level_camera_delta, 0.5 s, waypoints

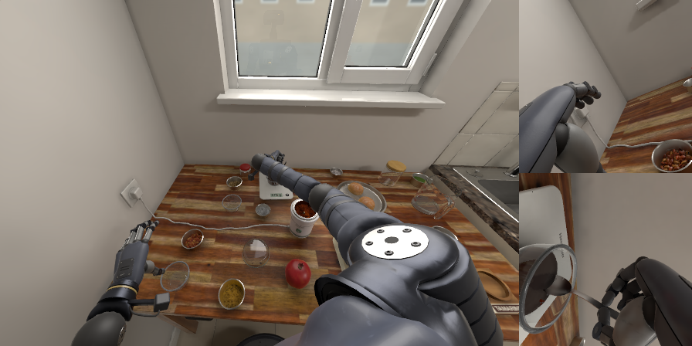R 129 572 707, 80 59 14, -18 1 98, 0, tips 18 35 107, 19 54 108, 7 44 66, -10 42 59, -22 41 53. L -303 508 247, -2 76 65, 24 64 -73, 96, tips 15 23 117, 21 -117 117, 4 -117 118, -13 -118 115, -27 -112 97. Base. Head -37 41. Camera 681, 0 66 75, 100 0 0

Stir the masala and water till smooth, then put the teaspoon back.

R472496462501500496500t500504498i500496498m500500499r500500499l501499500 L500500499t499500500i500499499m500500500l499498498 B500500500
